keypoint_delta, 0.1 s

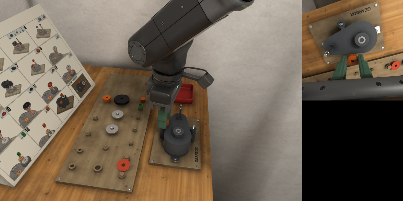R 45 434 483, 0 100 0, -34 0 -94, 24. Camera 498, 2 61 79, 100 -2 0

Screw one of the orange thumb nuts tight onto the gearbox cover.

R500499501511501510489501487
